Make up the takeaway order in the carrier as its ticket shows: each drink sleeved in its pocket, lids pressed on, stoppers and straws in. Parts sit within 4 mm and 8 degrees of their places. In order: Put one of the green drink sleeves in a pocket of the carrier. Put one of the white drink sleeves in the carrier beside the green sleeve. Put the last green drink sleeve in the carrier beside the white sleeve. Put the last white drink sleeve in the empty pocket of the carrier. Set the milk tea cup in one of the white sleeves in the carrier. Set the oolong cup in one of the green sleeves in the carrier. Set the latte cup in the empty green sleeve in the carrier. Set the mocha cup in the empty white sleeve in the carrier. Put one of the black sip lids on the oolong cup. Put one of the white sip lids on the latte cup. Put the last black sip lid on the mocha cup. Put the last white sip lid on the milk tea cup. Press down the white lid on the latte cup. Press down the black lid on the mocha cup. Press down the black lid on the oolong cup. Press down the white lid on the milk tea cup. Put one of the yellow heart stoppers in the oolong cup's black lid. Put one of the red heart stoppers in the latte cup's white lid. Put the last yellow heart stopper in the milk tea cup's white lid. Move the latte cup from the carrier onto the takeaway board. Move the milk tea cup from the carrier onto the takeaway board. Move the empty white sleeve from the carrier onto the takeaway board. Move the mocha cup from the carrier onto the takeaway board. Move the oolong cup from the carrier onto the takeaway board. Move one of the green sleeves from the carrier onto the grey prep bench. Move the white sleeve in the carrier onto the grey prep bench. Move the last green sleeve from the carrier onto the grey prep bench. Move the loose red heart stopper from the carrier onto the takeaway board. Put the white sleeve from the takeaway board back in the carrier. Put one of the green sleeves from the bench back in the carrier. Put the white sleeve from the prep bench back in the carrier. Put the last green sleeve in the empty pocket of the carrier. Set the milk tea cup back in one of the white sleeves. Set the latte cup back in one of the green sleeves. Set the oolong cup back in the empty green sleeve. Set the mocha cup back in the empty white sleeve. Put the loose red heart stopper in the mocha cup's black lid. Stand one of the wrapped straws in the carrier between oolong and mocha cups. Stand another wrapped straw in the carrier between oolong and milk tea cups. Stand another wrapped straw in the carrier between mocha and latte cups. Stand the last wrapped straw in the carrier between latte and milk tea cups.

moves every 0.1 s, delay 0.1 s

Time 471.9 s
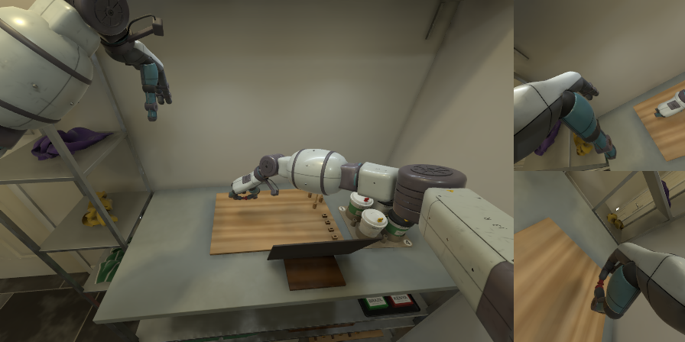C536 R485660421497593537400499495010t524536634i526577636m509555585e595578334 L432548394500600500511500401119t522514652i530370654m506370654e367559301

R510497519518499501500e512501495
R510496521519499501500e510502495
R510498521519499501500e509504494
R510498520518499501500
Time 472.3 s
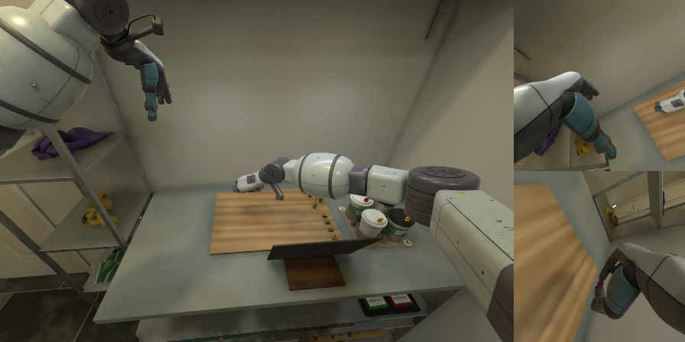C536 R490658431495579561400499493010t524536634i526577636m509555585e600578332 L432548394500600500511500401119t522514652i530370654m506370654e367559301

R509498519518499501500i501497499
R508498518517499501500t500503499m500500499
R507499515513499501500t500504498i501495498m500500498
R505499511510499501500m500500497
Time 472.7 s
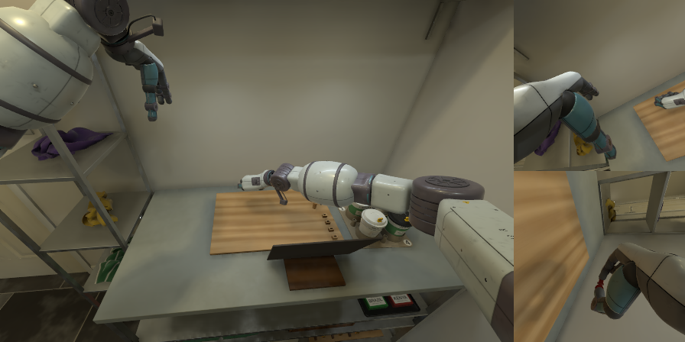C536 R493656440493561579400500491010t524535634i527576635m509555584e603584329 L432548394500600500511500401119t522514652i530370654m506370654e367559301

R503500506i500497499
Rm500500499
Rt500503499i500498500m500500502
hold
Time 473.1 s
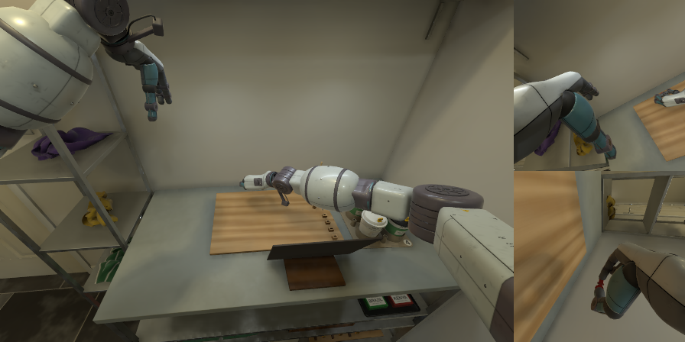C536 R495655443492553584400499490010t524535634i526576635m509555582e603587328 L432548394500600500511500401119t522514652i530370654m506370654e367559301

Rm500500503
hold
hold
Re500496502
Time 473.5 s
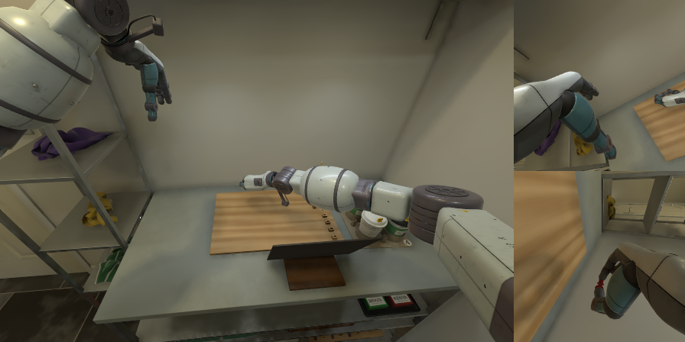C536 R495655443492553584400499491010t524535634i526576636m509555585e603587328 L432548394500600500511500401119t522514652i530370654m506370654e367559301

Re499488505
Re499485506
Re498485506
Re498488505
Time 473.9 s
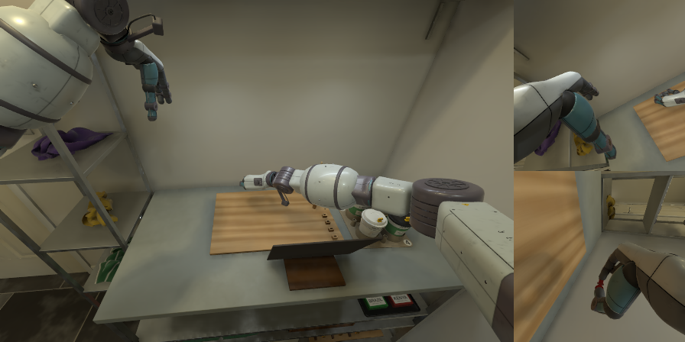C536 R495655443492553584400499491010t524535634i526576636m509555585e603584329 L432548394500600500511500401119t522514652i530370654m506370654e367559301

Re498489504
R500500500e498490504
Re498491504
Re498492504
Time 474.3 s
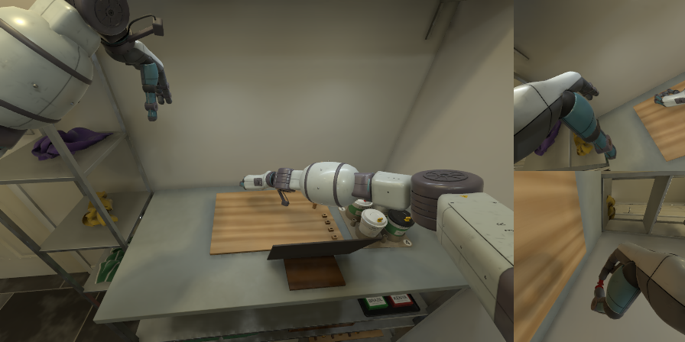C536 R495655443492553584400499491010t524535634i526576636m509555585e602579331 L432548394500600500511500401119t522514652i530370654m506370654e367559301

hold
R500500500e498493503
Re498492503
hold
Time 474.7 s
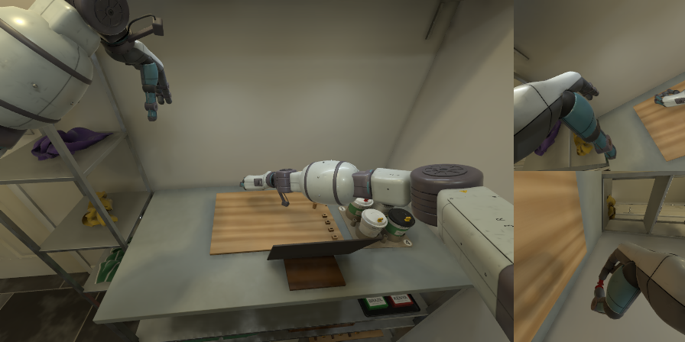C536 R495655443492553584400500490010t524535634i526576636m509555585e601576332 L432548394500600500511500401119t522514652i530370654m506370654e367559301

Re498493502
hold
R500500500
Re498492503
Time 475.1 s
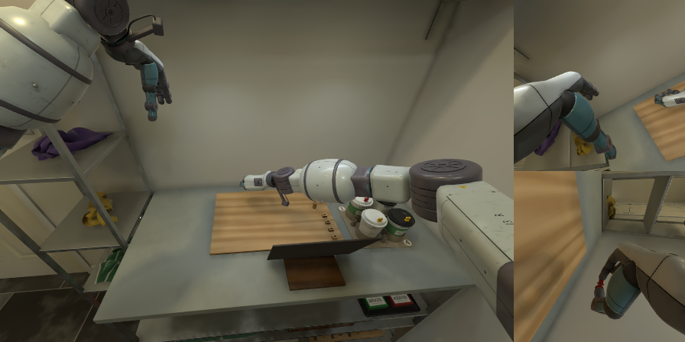C536 R495655443492553584400499490010t524535634i526576636m509555585e601574333 L432548394500600500511500401119t522514652i530370654m506370654e367559301

hold
hold
Re496489504
R501501500500501499500
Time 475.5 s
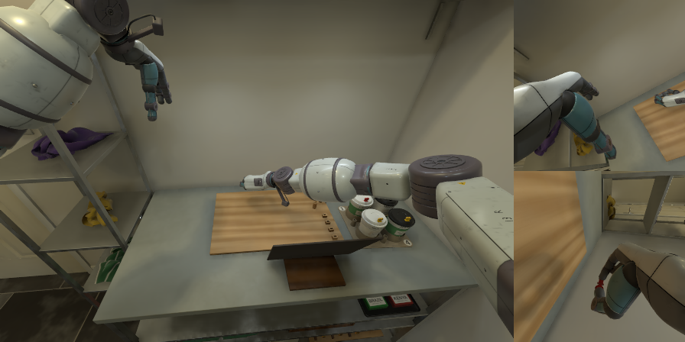C536 R495655443492553584400499491010t524535634i526576636m509555585e600572334 L432548394500600500511500401119t522514652i530370654m506370654e367559301

Re495487504
Re496490503
Re495487505
Re494487505
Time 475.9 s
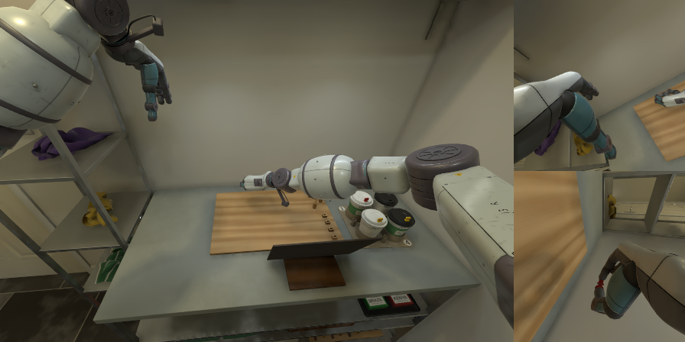C536 R495655443493553585400500491010t524535634i526576636m509555585e598567336 L432548394500600500511500401119t522514652i530370654m506370654e367559301

Re496492503
hold
hold
Re499498500
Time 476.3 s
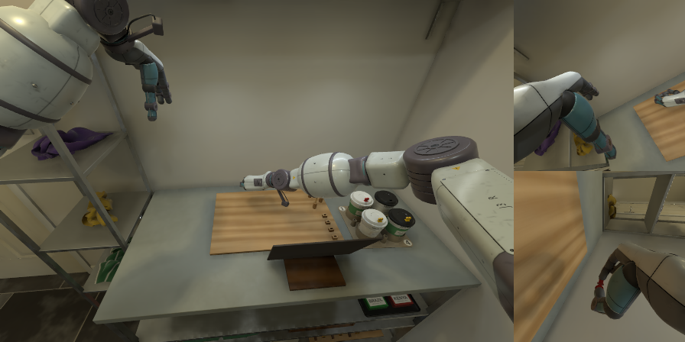C536 R495655443493553584400500491010t524535634i526576636m509555585e597563337 L432548394500600500511500401119t522514652i530370654m506370654e367559301

Re496492502
Re493487504
Re490484506
R500501500e488480506
